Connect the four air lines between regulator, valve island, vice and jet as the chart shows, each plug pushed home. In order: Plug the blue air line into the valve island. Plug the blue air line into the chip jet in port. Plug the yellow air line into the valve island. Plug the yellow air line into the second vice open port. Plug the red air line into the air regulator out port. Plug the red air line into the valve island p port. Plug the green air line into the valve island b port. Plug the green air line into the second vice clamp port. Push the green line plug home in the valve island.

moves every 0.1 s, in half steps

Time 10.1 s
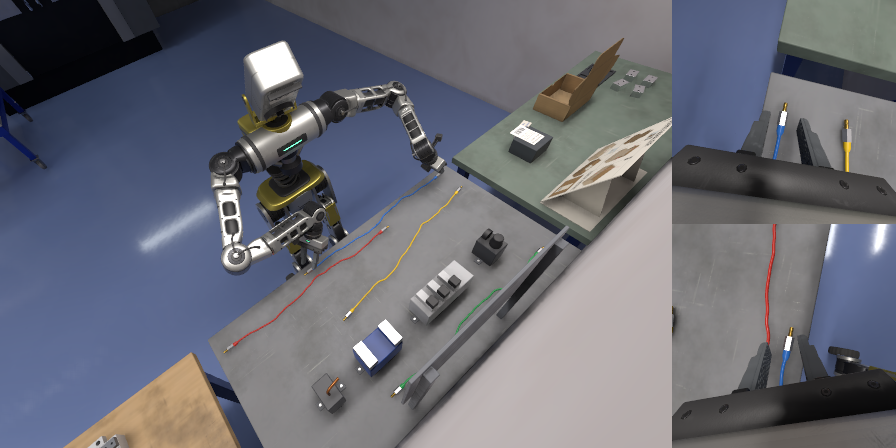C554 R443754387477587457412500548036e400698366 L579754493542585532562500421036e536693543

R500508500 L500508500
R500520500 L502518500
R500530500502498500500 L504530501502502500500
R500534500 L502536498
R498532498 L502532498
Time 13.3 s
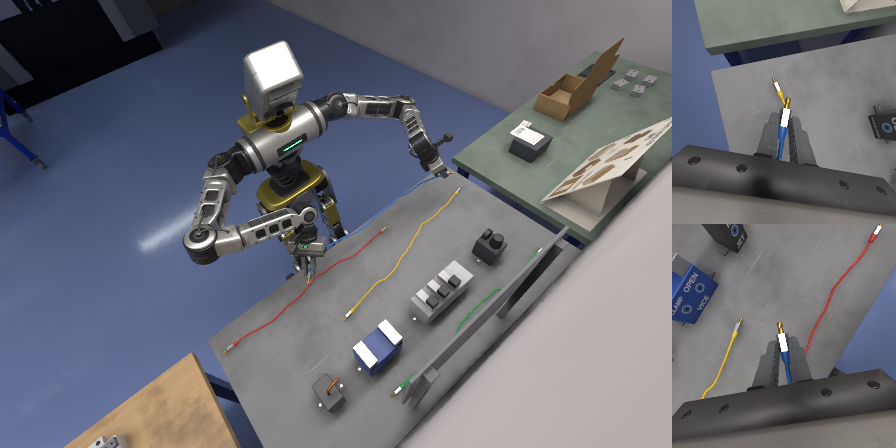C554 R450729363493588453401499514014e389667360 L575729459552585510517501401014e543697524

R512482425498482498500 L479482397498526500500e522488427
R512486427500482498500 L474486398498526500500e518482426
R510488429500480500500e473506502 L472488398498526500500e514480425
R510492431498480500500 L468492397498526500500e508486426
R508498430500480500500 L466496399500526502500e503486423
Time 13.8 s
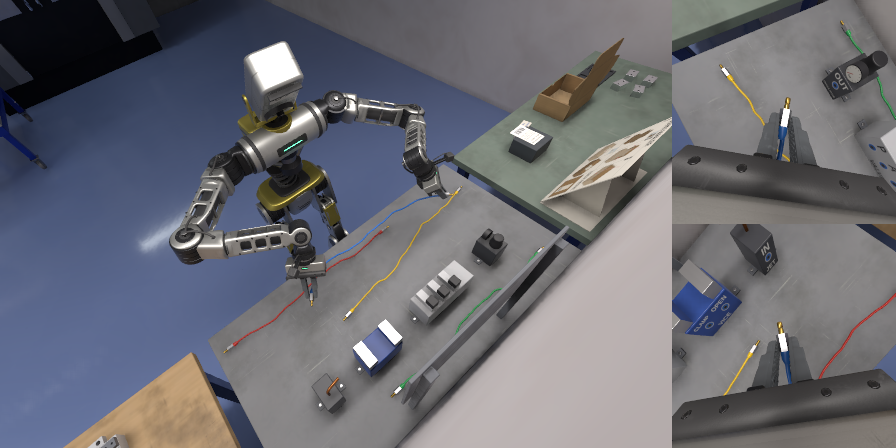C554 R453725343502588452400500496014e381666361 L568725431553585496492500400014e548693503

R503502432500480500500 L464502399500528502500e496492424
R503506436500480500500 L462506400498528500500e491500432
R502510438498480500500 L457510404498528500500
R500514439498480498500 L455514405500528500500
R498518441500480498500 L453518407500528500500
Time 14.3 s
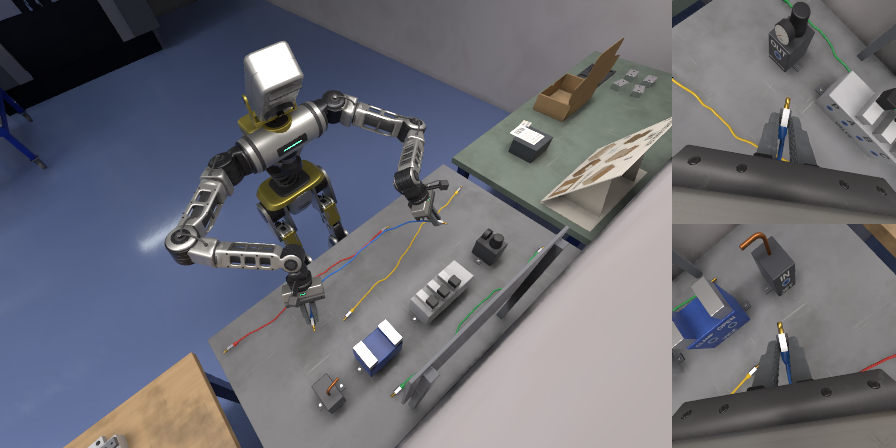C554 R454727325511588453403500477014e377668361 L557727403550585483467501406014e544693482

R497522445500480500500 L448522408498528500500
R494526448500480500500 L446528412498528500500
R492530450500480500500 L445532416498528500500
R490536452498480500500 L442536419498528500500
R489542458498480500500 L439542425500528500500
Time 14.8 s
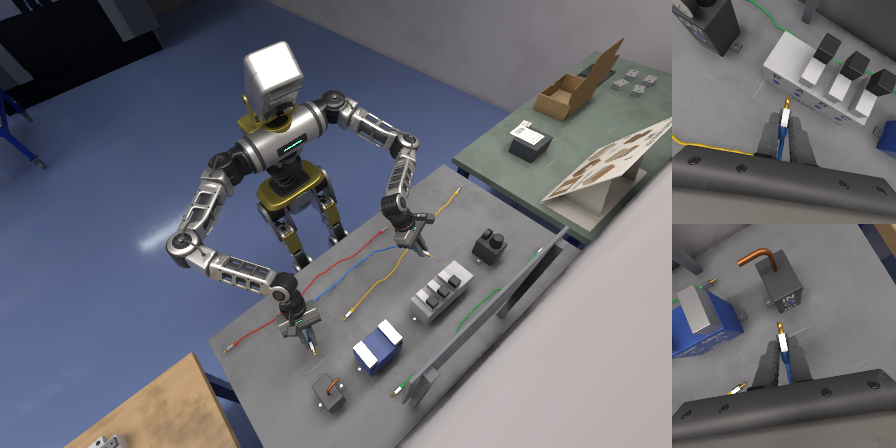C554 R452735310520588456409500458014e376672361 L542735379544585470443500418014e535696465

R486548463500480500500 L440548431500526502500
R485552469500482500500 L441554440500524502500
R488552474500484500500 L451556451500522500500
R491550480500484500500 L462554463498520500500
R496542487500486500500 L478546474498516502500
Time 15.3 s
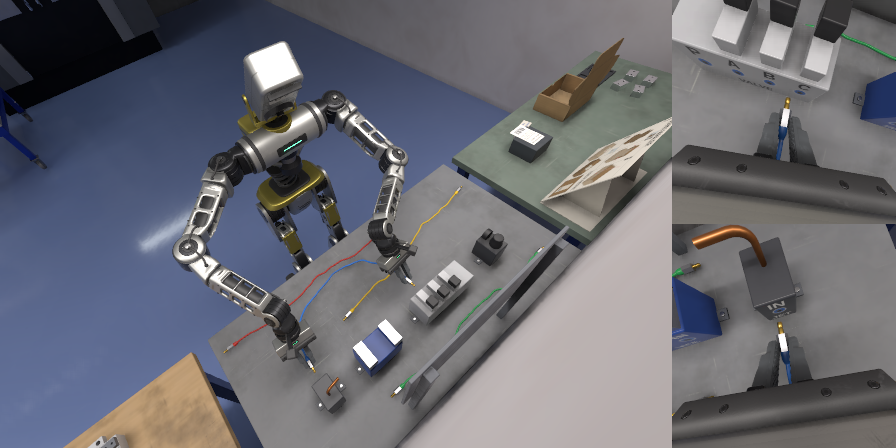C554 R448749302527588460418500443014e376679362 L527749363536585461426501433014e525701455

R501534492500490498500 L490536486500512502500
R503522494500492498500 L497522493500508500500
R502514498 L501514496500506500500
L500508498
hold
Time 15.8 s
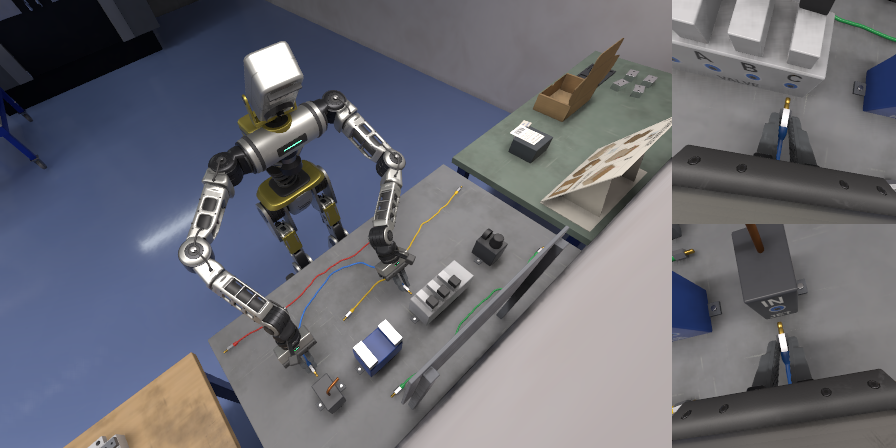C554 R449755300530587462421501439014e378682362 L526755361532585458421500439014e523703454

hold
hold
R501500496 L502498498
R503500492500498502500 L505498495
R505500493 L507500493
R506500491 L507500493
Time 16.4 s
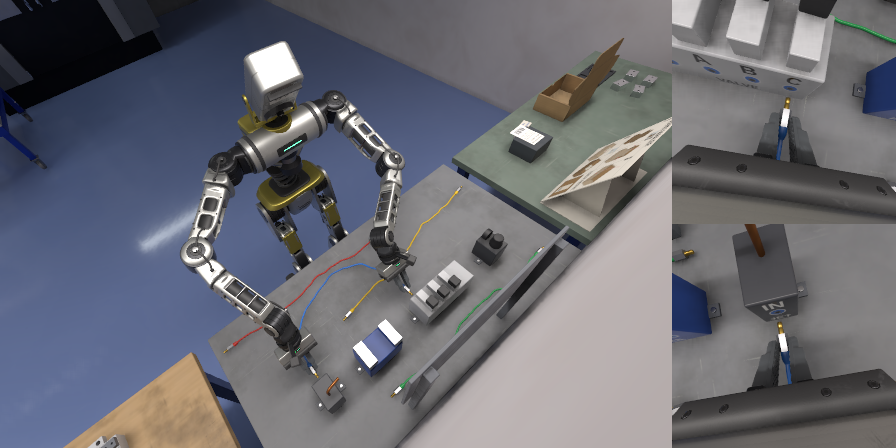C554 R449755299530588462422500438014e379682362 L527755360532585458421500438014e522702453

R508500491 L508498491
R508500491 L506500491
R505500493 L506500491
R505500493 L506500491
R508500491 L507498493
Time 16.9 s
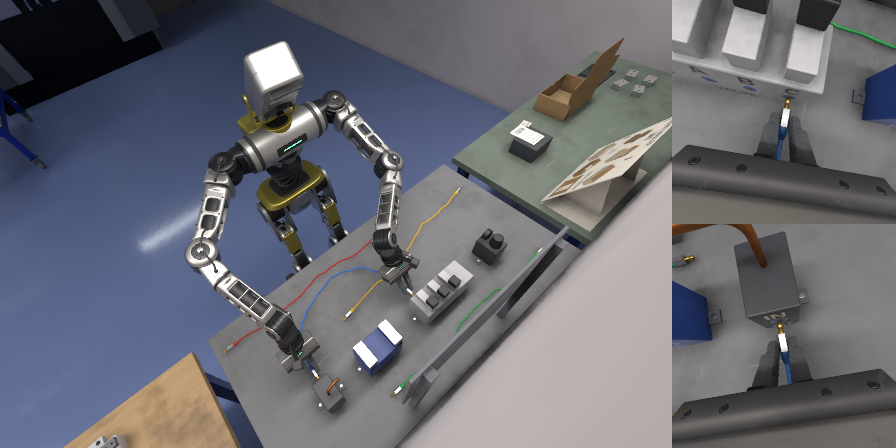C554 R451755297530588462422500438014e383683361 L529755358532585459421500438014e521701451

R508500491 L507498493
R507498493 L508500491
R508498491 L508500491
R510500488 L510500489
R510500488 L510502488
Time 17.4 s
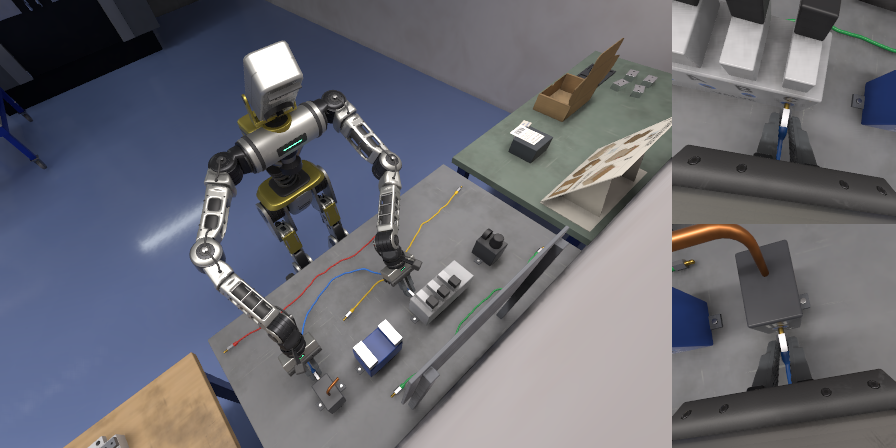C554 R453755295529588463422500438014e386684361 L530755356532585459421500439014e519700450

R510500489 L510500489
R512498486 L511500486
R513498484 L513500484
R515500480 L515500482
R515500480 L515500482
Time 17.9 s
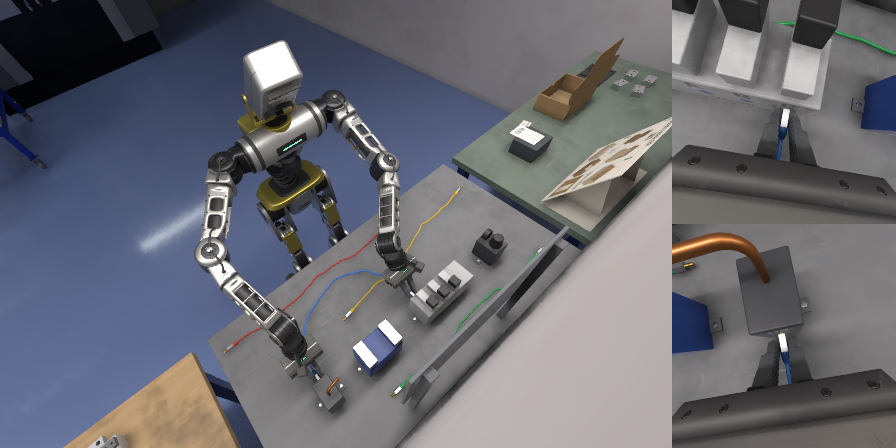C554 R454755293529589464422500438014e389685361 L531755354532586460421500438014e517699448

hold
hold
hold
R510498489 L510500488
R507498493 L508500491
R505498497 L505500497
